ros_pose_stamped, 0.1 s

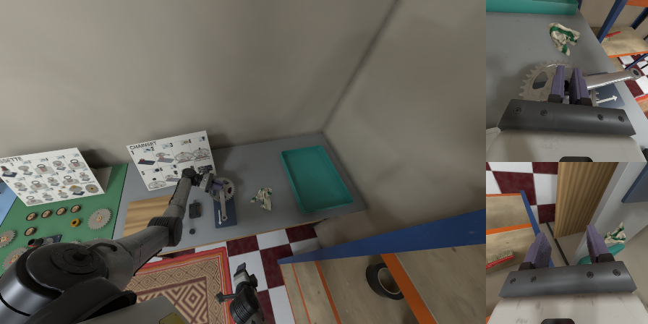R 205 18 90, 41 24 -88, 34 86 39, 60. L 451 359 125, 42 -85 -30, -90 -44 0, 12. Base. Head 35 57. Camera 217 40 949, 44 31 -84, 58 -81 0
right_pose: {position: {x: 0.2051, y: 0.0180, z: 0.0898}, orientation: {x: 0.210, y: 0.947, z: 0.166, w: 0.179}}
right_gripper: {position: 0.0596}
left_pose: {position: {x: 0.4511, y: 0.3594, z: 0.1248}, orientation: {x: 0.685, y: -0.424, z: 0.502, w: 0.312}}
left_gripper: {position: 0.0120}
base: {forward: 0.0000, left: 0.0000, turn_left: 0.000}
head: {pan: 0.619, tilt: 0.999}

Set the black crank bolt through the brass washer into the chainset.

right_pose: {position: {x: 0.2053, y: 0.0178, z: 0.0900}, orientation: {x: 0.210, y: 0.947, z: 0.166, w: 0.179}}
left_pose: {position: {x: 0.4510, y: 0.3595, z: 0.1250}, orientation: {x: 0.686, y: -0.424, z: 0.502, w: 0.313}}
left_gripper: {position: 0.0280}
base: {forward: -0.0001, left: 0.0000, turn_left: 0.000}
head: {pan: 0.621, tilt: 1.000}
